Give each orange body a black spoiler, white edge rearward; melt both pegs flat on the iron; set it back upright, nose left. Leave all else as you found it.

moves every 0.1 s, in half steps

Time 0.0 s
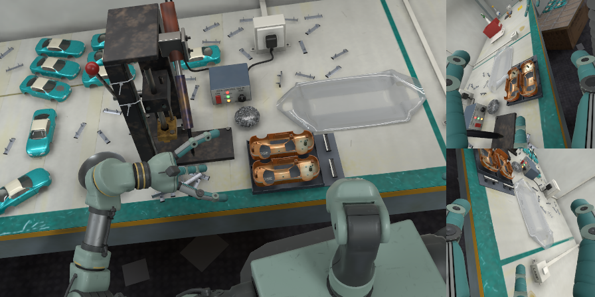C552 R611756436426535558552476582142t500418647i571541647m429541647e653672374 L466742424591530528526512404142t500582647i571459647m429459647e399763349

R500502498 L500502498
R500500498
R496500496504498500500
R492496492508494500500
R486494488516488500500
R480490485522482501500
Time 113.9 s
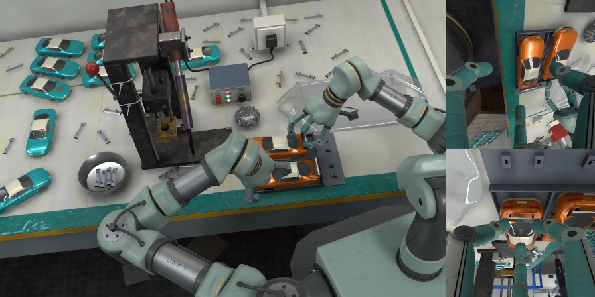C552 R522782474450587497462476411036t500474646i521514646m477513647e607756441 L494764430519591538442479579088t500552647i545474647m456474646e424729374

R521472491508482495500
R541458487521460489500i509499502
R561448480533436484500t500501499i502501500
R578452473546416479500t500504499i495502499 L504502500
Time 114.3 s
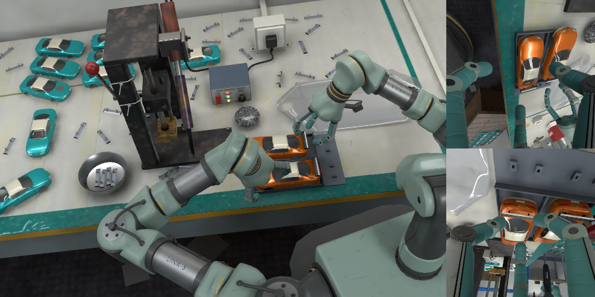C552 R527776473455589497478486404045t500469648i530511649m477513647e611750443 L494764430519591538442479579088t500552647i545474647m456474646e424729374

R590458468552404475500t500504498i493502498e573422517 L509504511498500502500
R594460466554400472500t500503499e580422509 L522510534492500505500
R598462467554398472500e580422503 L538516563483500511500
R598462467556398472500e584422496 L552522592477500516500
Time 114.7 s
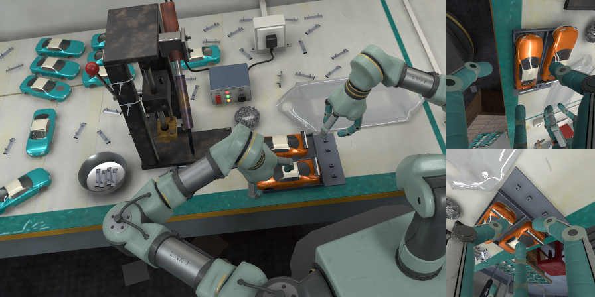C552 R542769468469595505532515406039t500473647i524513647m477513647e624737445 L497765434517592534443481580088t500552647i545474647m456474646e428728380

R598464467554396472500e589426488 L563528610472498522500
R590468468552404473500 L568530621470498524500
R576472471544418477500 L570530623470498524500
R556480478531440482500 L568530619470498522500
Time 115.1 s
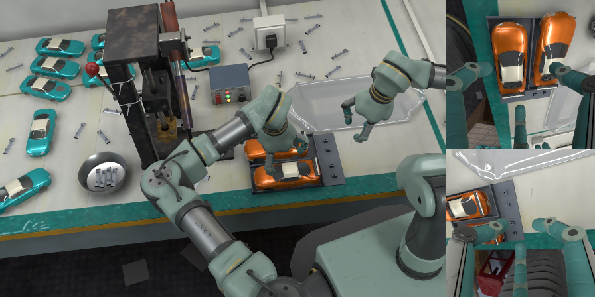C552 R558764463477596519578530445038t500473647i524513647m477513647e638726443 L507770453505598518444488582088t500552647i545474647m456474646e449722400

R533488486519464489500 L561530608475500520500
R517496493508482495500 L554532596477500518500
L541542577483500515500
L530550558487498511500
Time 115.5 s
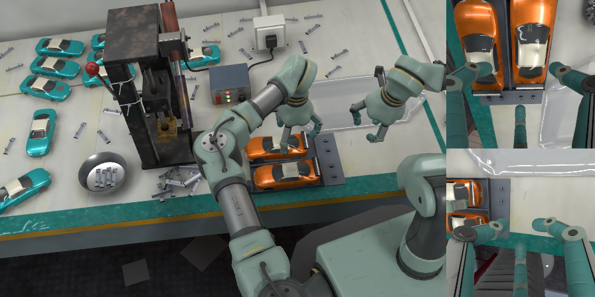C552 R562762462478595523587529461038t500473647i524513647m477513647e643723441 L516775469494600503445495583088t500552647i545474647m456474646e475717413

L516552535
L505546516498500504500
L500530504
L498516498
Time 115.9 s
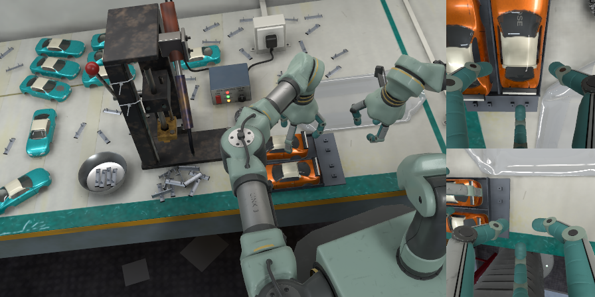C552 R562762462478595523587529461038t500473647i524513647m477513647e643723441 L518782474491600499445496583088t500552647i545474647m456474646e485721415

hold
hold
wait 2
R498500496
R496500496 L496500496
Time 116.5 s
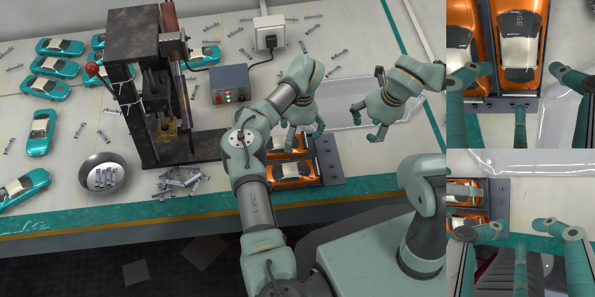C552 R562762462478595523587529461038t500473647i524513647m477513647e643723441 L518783474491600500445495583088t500552647i545474647m456474646e485721415

hold
hold
hold
hold
L498508498
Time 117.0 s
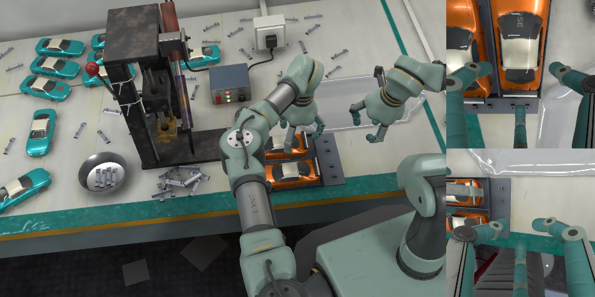C552 R562762462478595523587529461038t500473647i524513647m477513647e642723441 L518783474491600500445495583088t500552647i545474647m456474646e484721415

L498518498
L496532498
L494540498
L494538496
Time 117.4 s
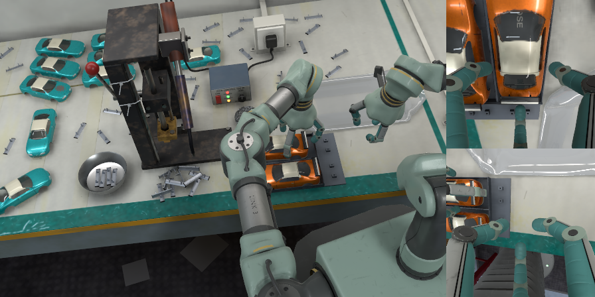C552 R562762462478595523587529461038t500473647i524513647m477513647e642723441 L517788474491600500445495583088t500552647i545474647m456474646e485723415

L496528496
hold
Lt500496500i497502500m504503500
L500502498t500488500i490506500m510507500
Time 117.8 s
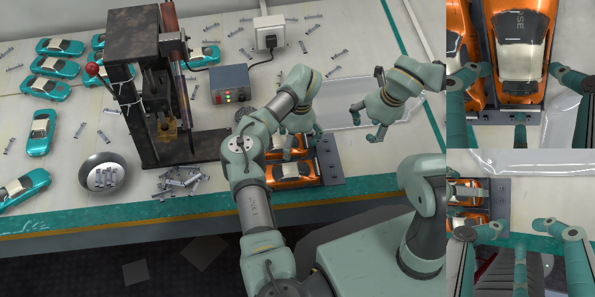C552 R562762462478595523587529461038t500473647i524513647m477513647e642723441 L517790474491600500445495583084t500550647i543475647m458475646e484726414

Lt500488500i490506500
Lt500497500i495503500m504502500
Lt500491498i485511497m511506498
L498502498t500483496i476517493m520511494
Lt500481495i475517492m522512493
hold
Li476517493
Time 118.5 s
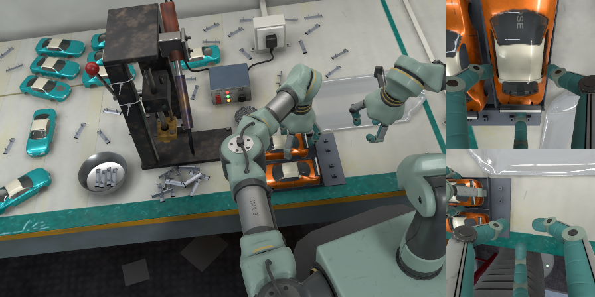C552 R562762462478595523587529461038t500473647i524513647m477513647e642723441 L517790474491600500445495583073t500545646i540475646m464480646e485726414

Li476518493m520510494
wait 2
L500496498
L500488498
L500476498
L500464498i477519493
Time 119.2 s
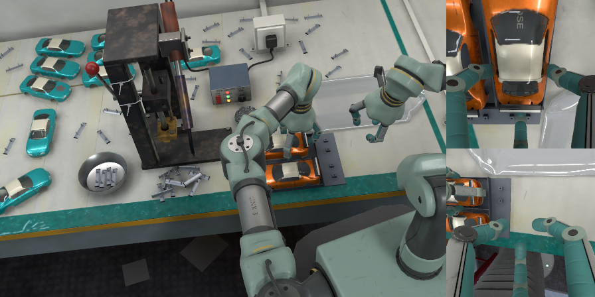C552 R562762462478595523587529461038t500473647i524513647m477513647e642723441 L517789474491600500445496583073t500546646i540476646m465480646e484725415

L498458498
L498456498
L498464496e502486504
L500474496e502488502
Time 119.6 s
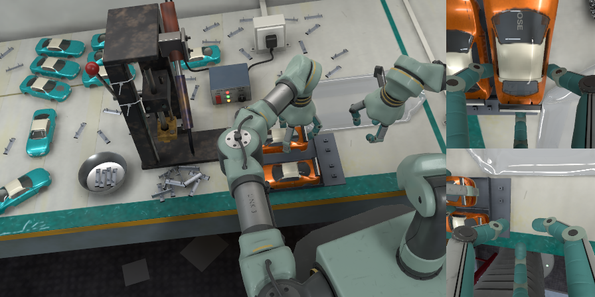C552 R562762462478595523587529461038t500473647i524513647m477513647e642723441 L517782474491600500445495583073t500546646i541476647m465480646e483720415

L500484498e506496502
Le506494502
hold
hold
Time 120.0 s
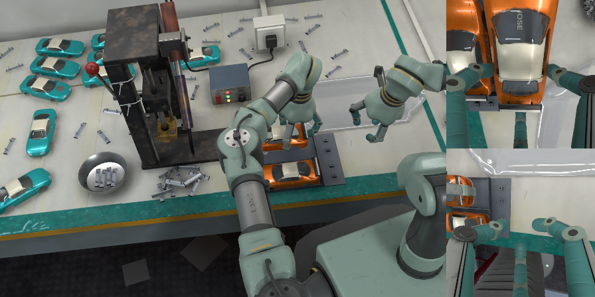C552 R562762462478595523587529461038t500473647i524513647m477513647e642722441 L517780474491600500445496583073t500546646i541477647m465480646e484720415

hold
hold
L498492494502504500500
L497484488506508500500
L490474475516518497500t500481496i477519492
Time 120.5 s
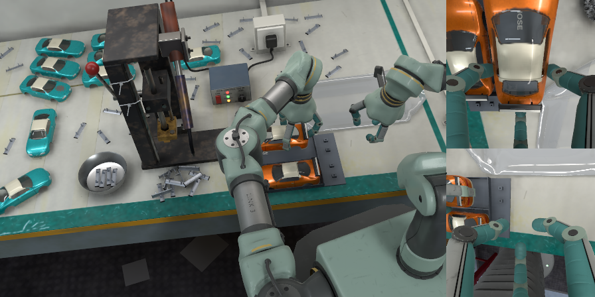C552 R562762462478595523587529461038t500473647i524513647m477513647e642723441 L517779473492600501446495584073t500546646i541477647m465480646e482720415

L484470463528526496500
L479468450539536493500
L476472440545544491500
L474474434551550491500
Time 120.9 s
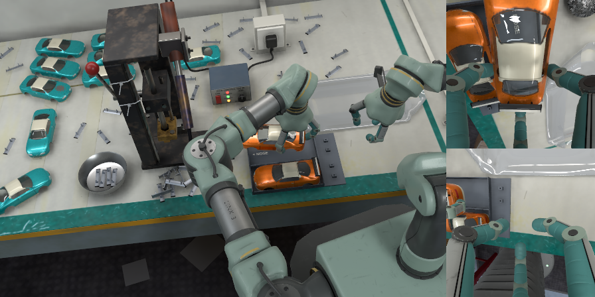C552 R562762462478595523587529461038t500473647i524513647m477513647e642723441 L514774467497598520461480590073t500546646i541477646m465480646e464720409

L475474430553552490500
L475474428555554490500
L473472428555554490500
L473474428555554492500
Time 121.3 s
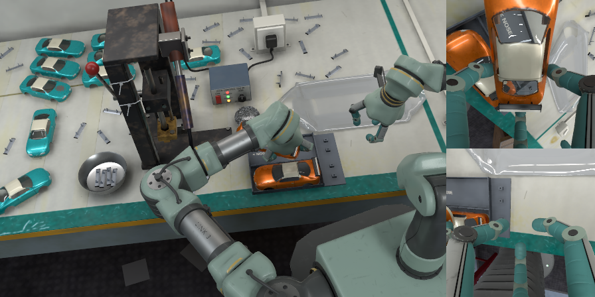C552 R562762462478595523587529461038t500473647i524513647m477513647e642723441 L510770457512587548487453587073t500546646i541477646m465480646e442727395

L473476428555554490500
L473476430555554490500i476520492m518510495
L471476432557554490500
L470476434557554490500
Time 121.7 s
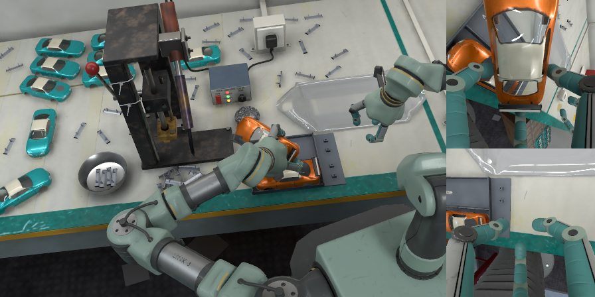C552 R562762462478595523587529461038t500473647i524513647m477513647e642723441 L506765447535567565508428569073t500546646i541477646m465480646e425735374

L470478434557556490500
L470478436557554492500
L470478438557550494500
L463482447558534500500
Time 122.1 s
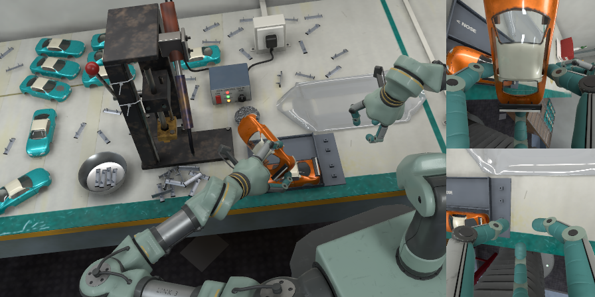C552 R562762462478595523587529461038t500473647i524513647m477513647e642723441 L502761436558544569521410539073t500546646i541477646m465480646e415738349

L457488459560516506500m517509496
L454496473553498512500
R498500498500498500500 L459502481545488513500
L463504489537482513500
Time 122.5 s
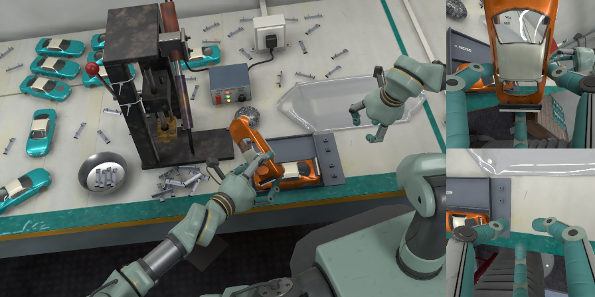C552 R562762462478595523587529461038t500473647i524513647m477513647e642723441 L494759431560525576527404510073t500546646i541477646m465480646e413742333

R494500498502496500500 L466506494535480512500
R484498497504488500500 L464506496535478514500
R470496494506476500500 L462508493535476514500
R460492493508468501500 L460508493537474515500
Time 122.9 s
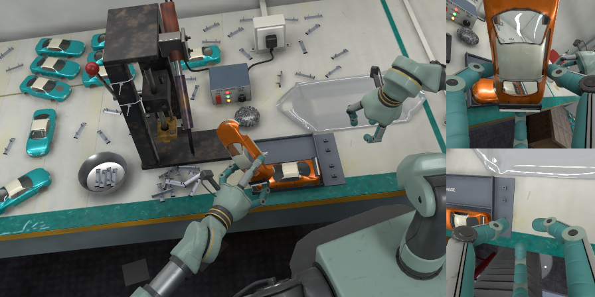C552 R559762461477594523589530467038t500473647i524513647m477513647e641722442 L488759431549513586534406494073t500546646i541477646m465480646e419757323

R439488490510454501500 L452510493541470517500
R409482486516432501500 L444512492549466519500
R381476482522412501500 L434514492557460522500t501480496m516509496
R363472479528400502500 L430516491561458524500
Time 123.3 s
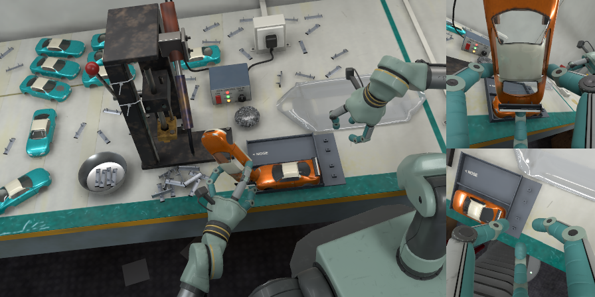C552 R546759459469593521595531501038t500473647i524513647m477513647e632721445 L479760430533493594545414478073t500546646i541477646m465480646e436778310

R359470480532398504500 L428516493562456526500
R357470478536398504500e400490523 L430516493562456526500e611578485
R359472478540398507500 L430514495562456526500e586560508
R357472478542398507500 L430514495563456524500e556542528
